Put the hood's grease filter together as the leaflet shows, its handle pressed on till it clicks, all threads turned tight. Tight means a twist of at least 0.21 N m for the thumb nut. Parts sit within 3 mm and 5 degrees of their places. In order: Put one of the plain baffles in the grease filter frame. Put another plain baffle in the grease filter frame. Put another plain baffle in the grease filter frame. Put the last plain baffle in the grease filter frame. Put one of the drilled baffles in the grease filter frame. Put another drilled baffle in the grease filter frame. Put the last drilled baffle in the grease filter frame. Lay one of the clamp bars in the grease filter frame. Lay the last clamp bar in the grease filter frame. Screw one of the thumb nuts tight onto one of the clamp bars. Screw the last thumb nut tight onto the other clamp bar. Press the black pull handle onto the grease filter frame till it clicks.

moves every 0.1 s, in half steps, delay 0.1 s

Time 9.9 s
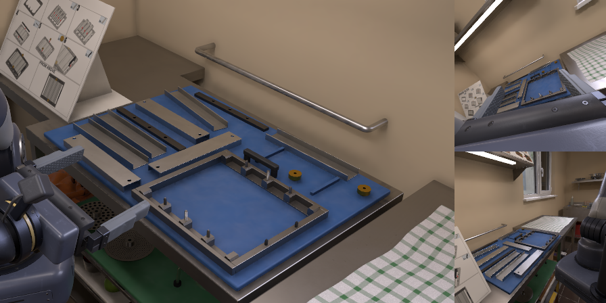C531 R470608403559507581577527442110e421540409

hold
B500500505
B499501517
B499503533
B498504547
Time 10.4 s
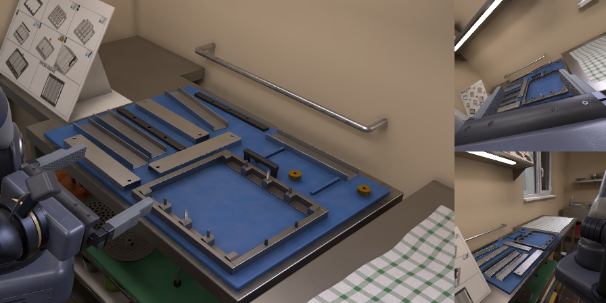C531 R471608405556507583579527445110e422540409

B498505559
B497506567
B497506569
B497505567
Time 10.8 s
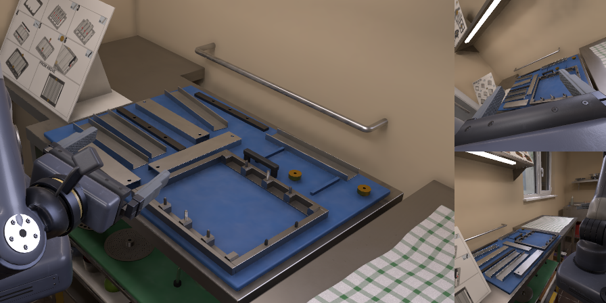C531 R473608420540507591587527460110e424540415

R500500500 B498504560
B498504548
B499503533
B499502517
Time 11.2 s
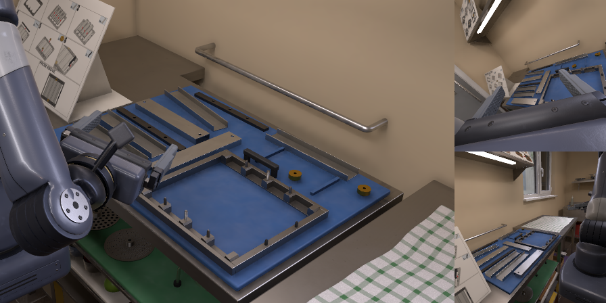C531 R473608434525507597593527474110e425540421

hold
hold
hold
hold
E496499
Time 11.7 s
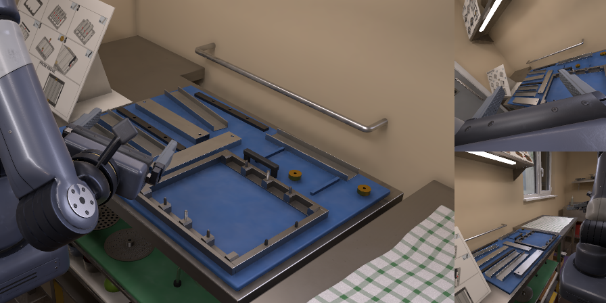C531 R473608435523507597593527476110e425540422

E476494
E445486
E412478
E391473
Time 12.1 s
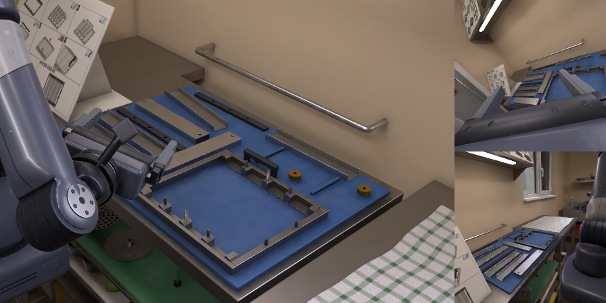C531 R473608435523507597593527476110e425540422

E387472
E403476
E435484
hold
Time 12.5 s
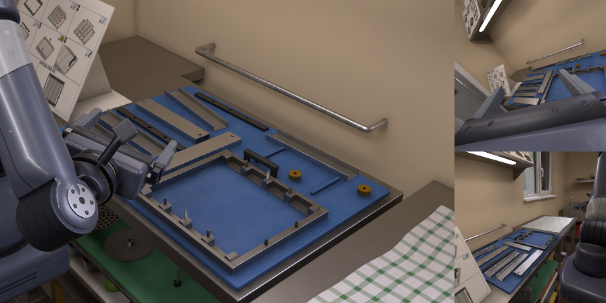C531 R473608435523507597593527476110e425540422

hold
hold
hold
hold
hold
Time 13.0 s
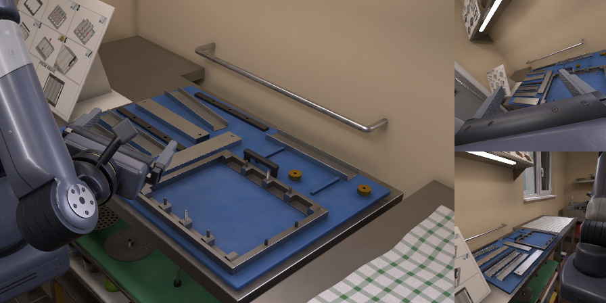C531 R473608435523507597593527476110e425540422

R493510523496494498460
R487520547492488498460
R479530567488482497460
R475536581487476496460
R470544594483472494463
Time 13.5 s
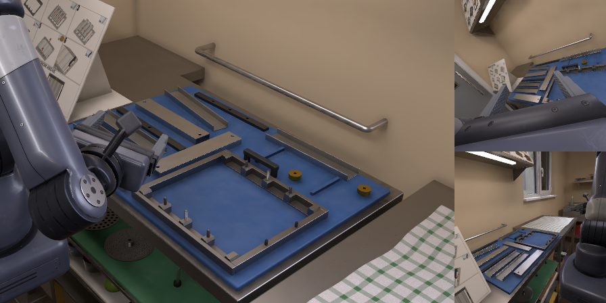C531 R470612444516512598595525482086e426539426

R469548603481470493500
R466550608481468493500
R466550608482468491500
R465550605483468490500
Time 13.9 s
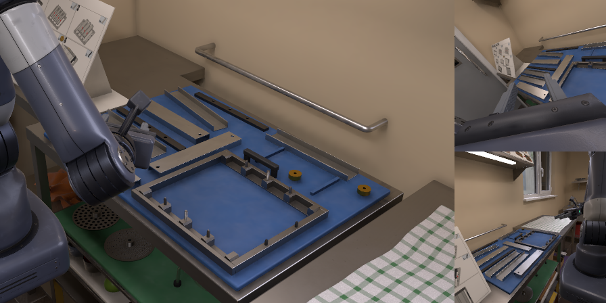C531 R463622465494524597598519501050e427537434

R465550605483468490500
R468550604484468488500
R467550606485468486500
R469550603486468487500
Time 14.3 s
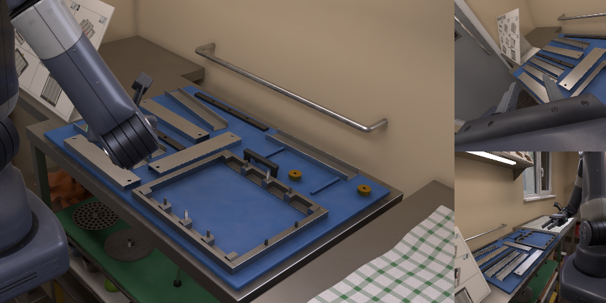C531 R456633488473537589596513523049e431537443

R471552603486468487500
R471552602487468485500
R470554601490468484500
R472554595492470485500
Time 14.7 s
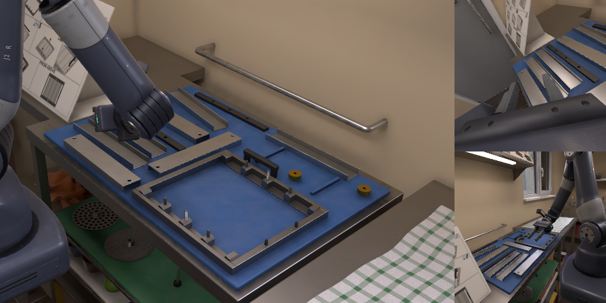C531 R449644511457549576589507546049e437540456

R477550586491472487500
R481548573493476488500
R485546559496480489500
R491540542497488492500
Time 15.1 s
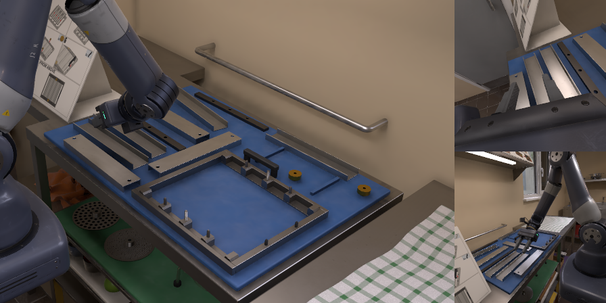C531 R443655529447559562577502564049e443545472

R493534528498492495500
R497518512
hold
R501500498
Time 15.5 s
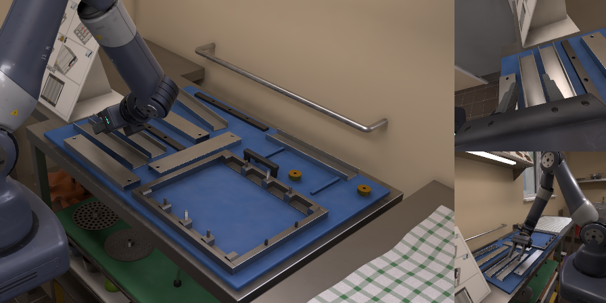C531 R441662536445562557572500569049e446550480

hold
hold
R500502496
R500506491
R502512492
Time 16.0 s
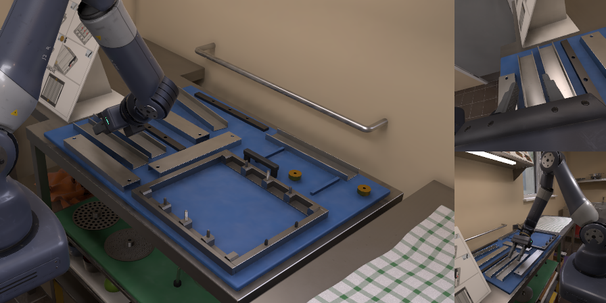C531 R441663536446562557572500569049e446550480

R500518496
R499524497
R499528497
R501524498
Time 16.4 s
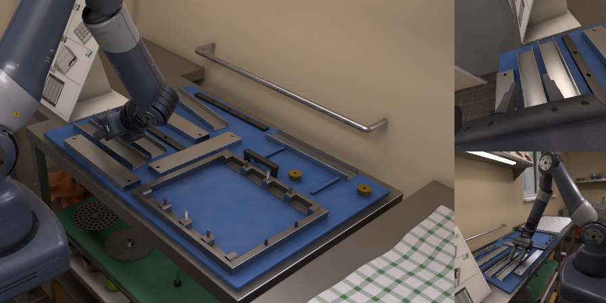C531 R441667535446562557572500569049e449552482

R501514498
R500506500
hold
hold
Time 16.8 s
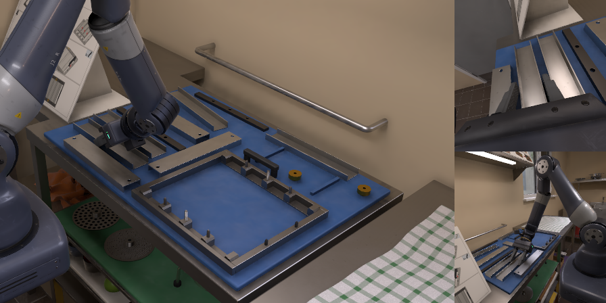C531 R442671535446561557572500569049e452555484

R499498497500500500483
hold
hold
hold
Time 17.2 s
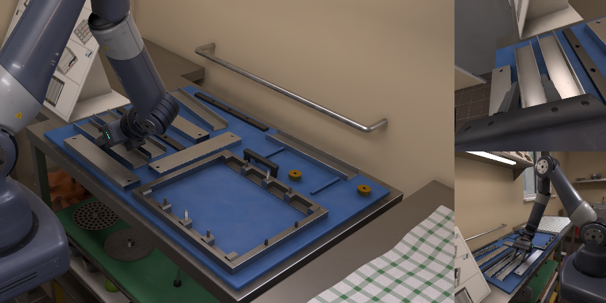C531 R442671535446562557572500569043e452555484

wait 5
R499498497
hold
hold
hold
R501472498
R504448495500506500500
R524436483500522500500
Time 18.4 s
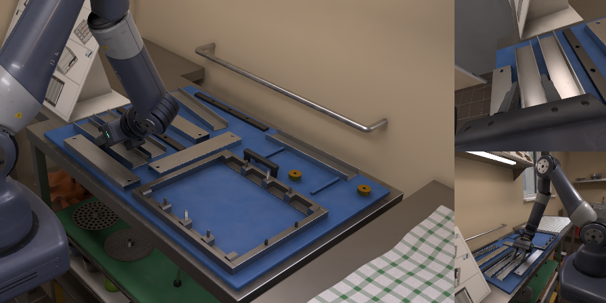C531 R442669535446561557572500569043e450553482

R543440470500538500500
R561452460498550499500
R571468454498560499500
R575482449498564499500
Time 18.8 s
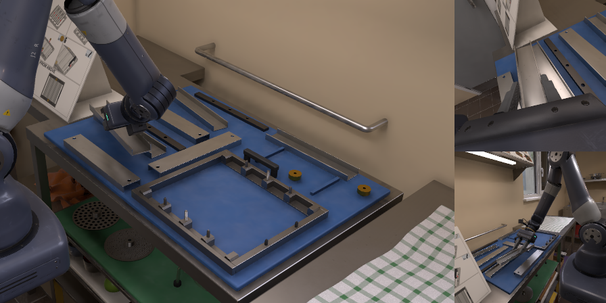C531 R450656529462562568588500548043e441544469

R575490449498562499500
R579496447498564499500
R577500446498564499500
R576502443498564499500
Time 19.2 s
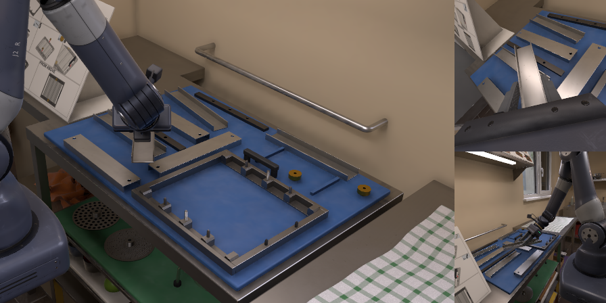C531 R467654518498563578600500503043e436540460

R573502444497564501500
R572502446497562501500
R568504446498558499500
R559506451498552499500
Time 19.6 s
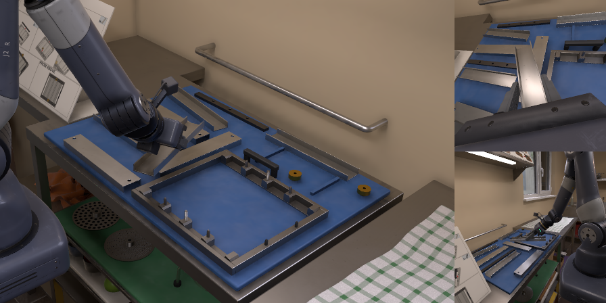C531 R483654507533564569590500457043e433538456

R549508457497544501500
R540510468497534501500
R528512478500524500500
R515510487500512500500
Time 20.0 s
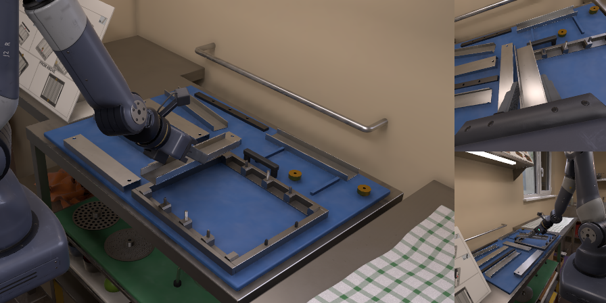C531 R494656497553565554571500430043e434539456

hold
hold
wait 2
R500498500
R501498503
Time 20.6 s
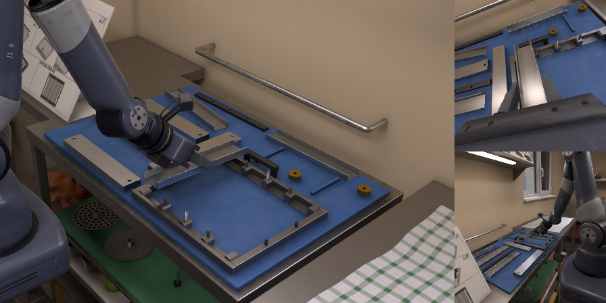C531 R496657496556565551568500426043e436539457

hold
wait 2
R499500502
R498502504500502500500
R499504502
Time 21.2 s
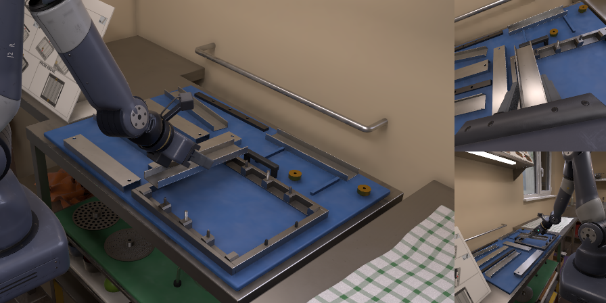C531 R496657496556565551568500426043e436539458

R498508499
R500510500
R500510500
R500510500
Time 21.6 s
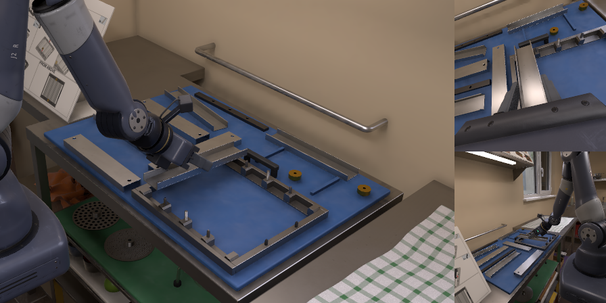C531 R496659497556565551567500426043e439541459

R498510499
R498510499
R500510500
R501510498
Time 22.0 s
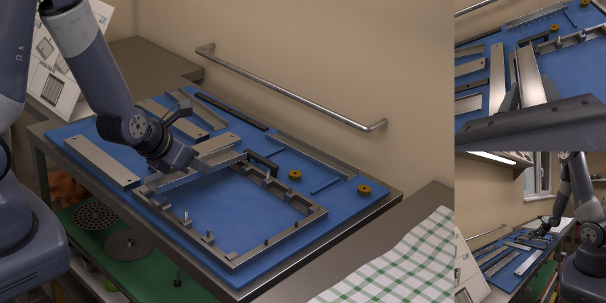C531 R495661497556565551567500426043e441542459

R501510498
R498510499
R498510499
R500510500
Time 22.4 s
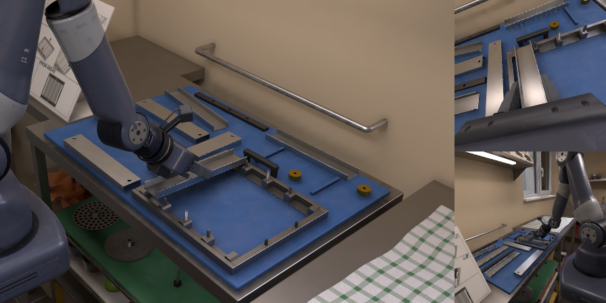C531 R496664497556565551567500426043e444543460

R500512500
R500510500
R502508501501500498500
R502508501
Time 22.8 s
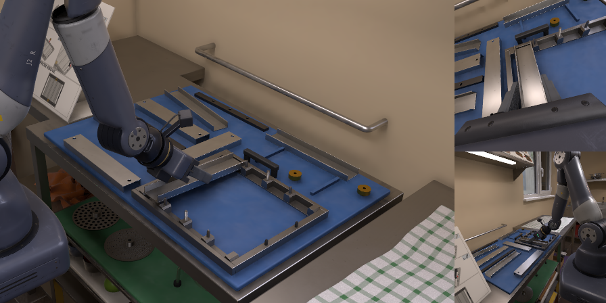C531 R496666497556565551567500426043e447545462

R500508500504500497500
R501508498504500497500
R499510497504500497500
R499508497502500496500
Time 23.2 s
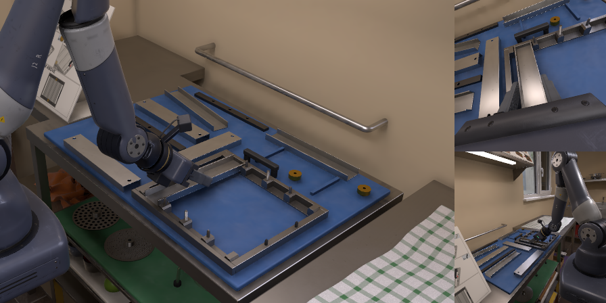C531 R496668497557563552567500426043e452547463

R498508499502500496500
R498504499501500498510
R498502499500500500509
hold
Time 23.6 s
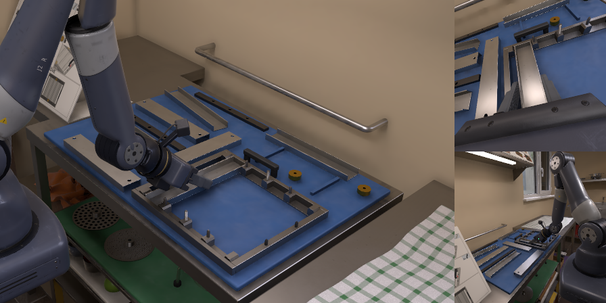C531 R496670497559561553567500426045e455549463

hold
hold
hold
R498474499
R496450505500496500500
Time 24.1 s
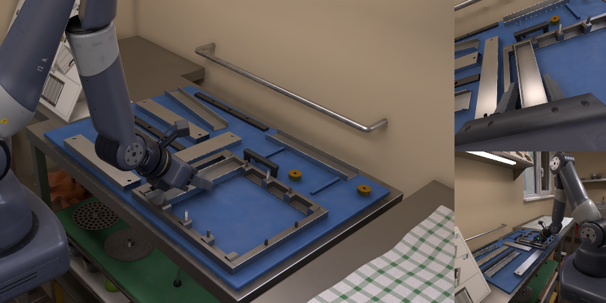C531 R496669497558562553567500426052e455550463

R479442525500478500500
R461448550500460500504
R449462564500448500500
R441476572500440500500
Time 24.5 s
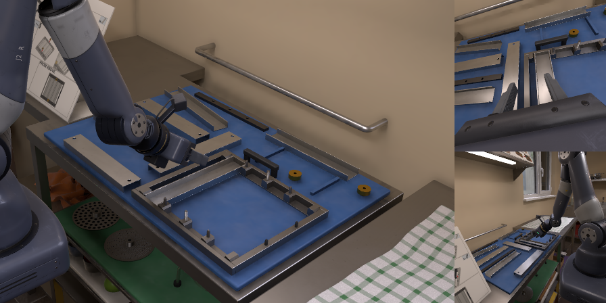C531 R490658504547561563580500441056e441542459

R435488575499436502500
R433496575499436502500
R433498575502434501500
R434500573502434501500
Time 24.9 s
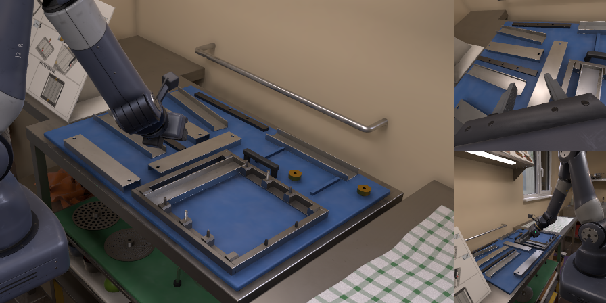C531 R476656520514562577599499483056e438541461

R434502568499434502500
R432502567499434502500
R436506565502438501500
R441508558502442501500
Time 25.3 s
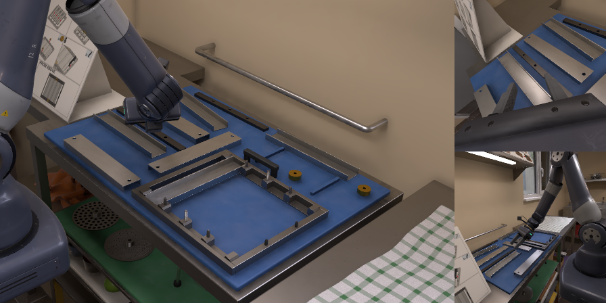C531 R463656535476562574595500531056e442544469

R450512549501448503500
R456516541501456503500
R468524529502468501500
R478528518500480500500
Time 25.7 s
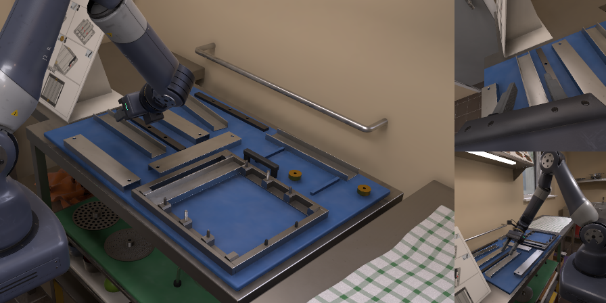C531 R452659545451562561578501562056e447550480

R489518508500490500500
hold
hold
hold
hold
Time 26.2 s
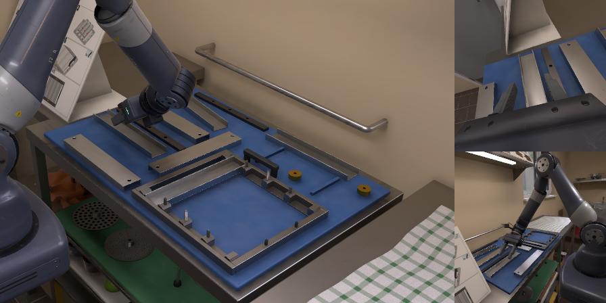C531 R451662547447562558574500567056e449553485

hold
R499498497
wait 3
R498512499
R498526499
R500532500
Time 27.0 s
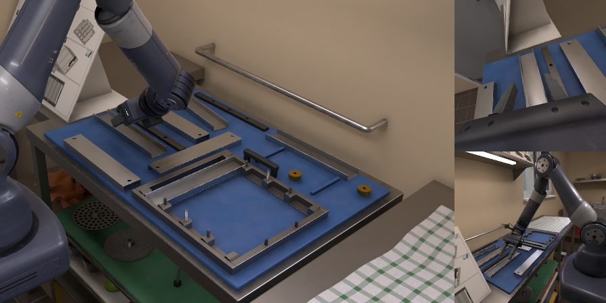C531 R450664547447562558574500567056e450554485

R501530498503500499500
R501522498
R499514497500500500500
R498506499
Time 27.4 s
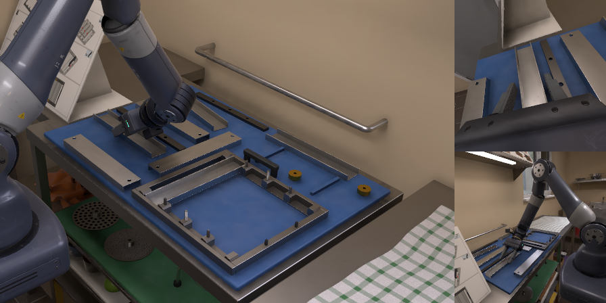C531 R451670547447561559574500567056e453558488

hold
hold
R501498498500500500476
hold
hold
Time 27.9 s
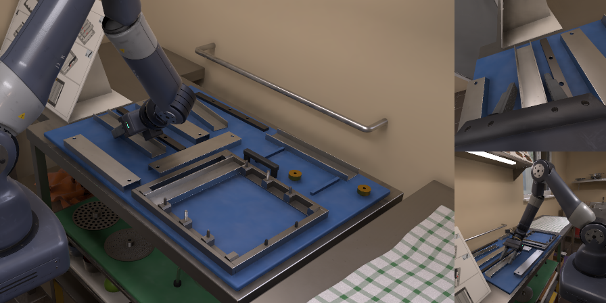C531 R450671547447562558574500567054e454559488

hold
R499500497
hold
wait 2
R499476497
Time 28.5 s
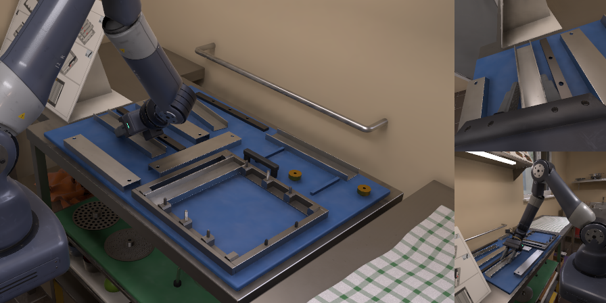C531 R451671547447562558574500567043e454559488

R500450496
R511430485500510500500
R526426473500522500500
R547434452500538500500
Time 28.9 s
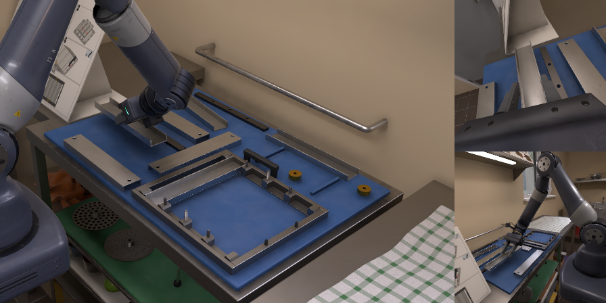C531 R452660545450562561578500563043e449553483

R563454433500552500500
R574472420498560499500
R574486418498560499500
R575494418498560499500
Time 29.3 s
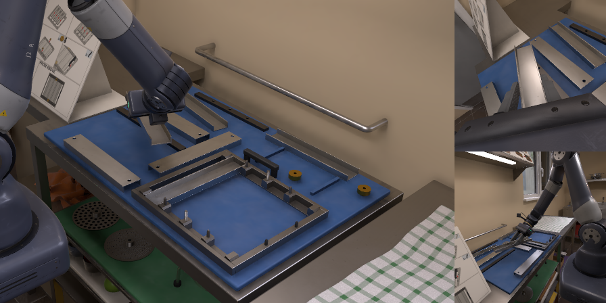C531 R466651531477562575596500529043e441543467

R575498416498562499500
R578500415497562501500
R575502416497560501500
R577504413497562501500
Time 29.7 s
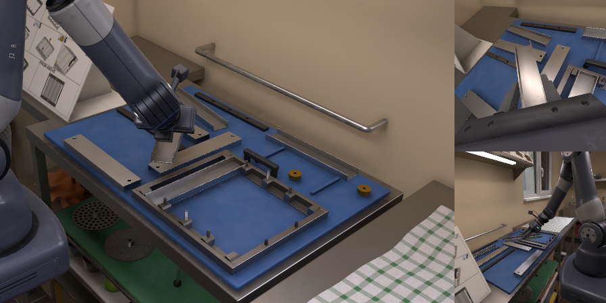C531 R482651513512563577599501485043e437540457

R575506412498562499500
R572512415498558499500
R564518422497554501500
R553528435497544501500
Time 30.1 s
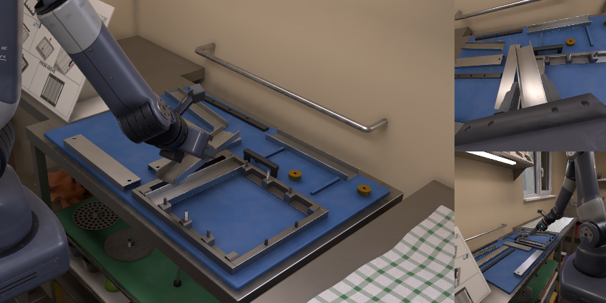C531 R498652495543564564583501444043e436539452

R543538447497536501500
R527542466498522499500
R511540485498510499500
R504526495500504500500
